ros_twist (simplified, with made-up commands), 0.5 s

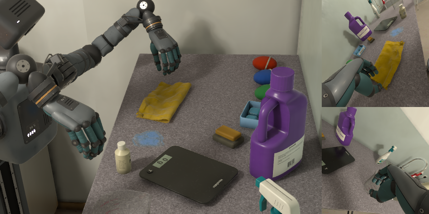R 400 -165 220, 11 1 -99, 99 9 11, 20, tips 15 29 124, 21 64 125, 4 65 125, -13 65 121, -28 67 110. L 244 517 69, 6 -4 -100, -85 53 -7, 30, tips 15 -25 124, 21 -69 125, 4 -70 126, -13 -70 122, -28 -72 109. Camera 994 -954 879, -40 77 -50, 90 44 -5

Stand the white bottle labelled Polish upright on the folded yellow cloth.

right_twist: {linear: {x: 0.000, y: -0.001, z: 0.000}, angular: {x: 0.00, y: 0.00, z: 0.00}}
right_gripper: {position: 0.021}
right_thumb: {thumb_x: 0.000, thumb_y: 0.000, thumb_z: 0.000}
right_index: {index_x: 0.000, index_y: 0.000, index_z: 0.000}
right_middle: {middle_x: 0.000, middle_y: 0.000, middle_z: 0.000}
right_ring: {ring_x: 0.000, ring_y: 0.000, ring_z: 0.000}
right_little: {little_x: 0.000, little_y: 0.000, little_z: 0.000}
left_twist: {linear: {x: 0.029, y: -0.132, z: 0.023}, angular: {x: 0.02, y: 0.02, z: -0.02}}
left_gripper: {position: 0.065}
left_thumb: {thumb_x: 0.000, thumb_y: 0.032, thumb_z: 0.000}
left_index: {index_x: 0.000, index_y: -0.033, index_z: 0.000}
left_middle: {middle_x: 0.000, middle_y: -0.033, middle_z: 0.000}
left_ring: {ring_x: 0.001, ring_y: -0.032, ring_z: 0.000}
left_little: {little_x: 0.002, little_y: -0.027, little_z: 0.000}
